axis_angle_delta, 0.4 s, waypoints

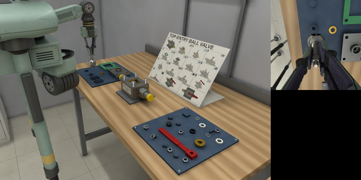R 487 347 159, 0 0 -100, 100 -4 0, 13. Base. Camera 73 -834 534, 46 76 -46, 85 -52 0

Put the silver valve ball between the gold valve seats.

position: 4.5 -15.1 3.9; rotation: 0.15 -0.22 -0.96 0.9; gripper: 0.9
base: 0.0 0.0 0.0
